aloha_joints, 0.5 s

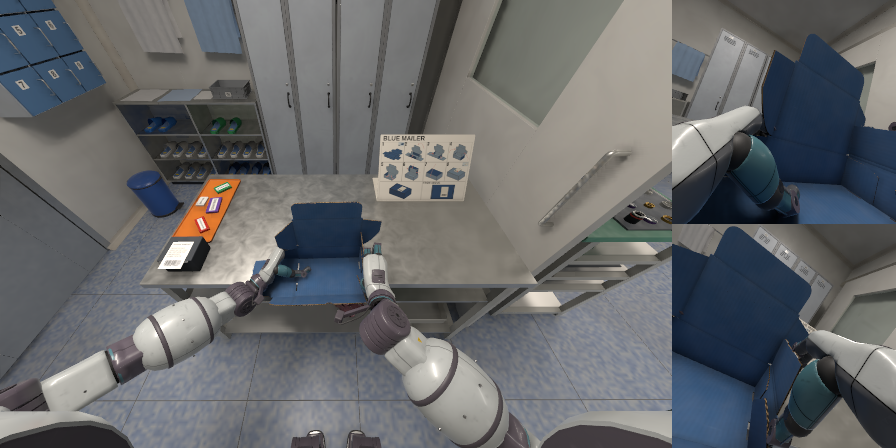R joints 4 30 -39 132 -38 -68 62, 498 -105 901, 51 -5 -86, 85 -12 51, 99, tips 21 -3 153, 33 115 155, 6 118 154. L joints 24 48 -55 96 45 24 46, 587 110 839, 32 -87 -38, -84 -7 -54, 63, tips 23 -17 150, 30 -101 155, 6 -100 154. Torso joints 554. Base. Head 0 48. Camera 125 1 1532, 67 0 -74, 0 -100 0
[0.426, 0.845, -0.961, 1.668, 0.787, 0.424, 0.795, 0.53, 0.023, -0.017, 0.150, 0.030, -0.101, 0.155, 0.006, -0.100, 0.154, 0.078, 0.522, -0.686, 2.300, -0.659, -1.186, 1.078, 0.83, 0.021, -0.003, 0.153, 0.033, 0.115, 0.155, 0.006, 0.118, 0.154, 0.554, 0.000, 0.000, 0.000, -0.001, 0.835]

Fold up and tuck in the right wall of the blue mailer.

[0.448, 0.843, -0.985, 1.651, 0.830, 0.351, 0.853, 0.61, 0.011, -0.005, 0.148, 0.031, -0.095, 0.155, 0.006, -0.100, 0.155, -0.079, 0.654, -0.668, 2.360, -0.772, -0.998, 1.201, 0.85, 0.022, -0.002, 0.154, 0.031, 0.119, 0.154, 0.006, 0.119, 0.154, 0.552, 0.000, 0.000, 0.000, 0.001, 0.835]
